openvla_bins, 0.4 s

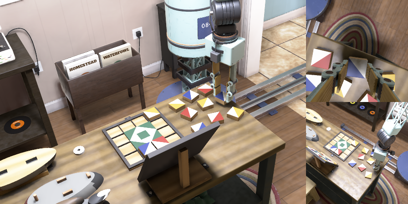R 272 -35 1471, 9 79 61, 68 40 -61, 47. Camera 944, -9 -79 -61

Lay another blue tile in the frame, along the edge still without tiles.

107 113 106 130 154 148 60
